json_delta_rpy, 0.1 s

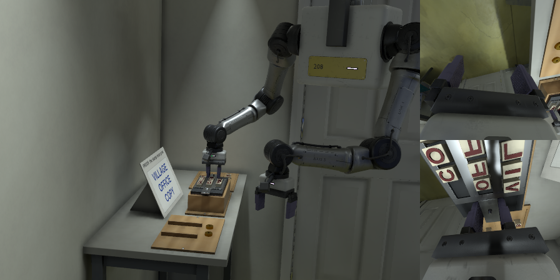R 125 -484 88, 0 0 -100, 50 -87 0, 32. L 449 -2 139, 0 0 -100, 0 -100 0, 94. Base. Camera 1644 666 612, -78 -60 -19, -62 79 3

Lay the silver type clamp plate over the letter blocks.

{"right": {"position": {"x": 0.3, "y": 0.0, "z": -0.6}, "rotation": {"roll": -0.2, "pitch": 0.1, "yaw": 0.1}, "grip": 0.44}}
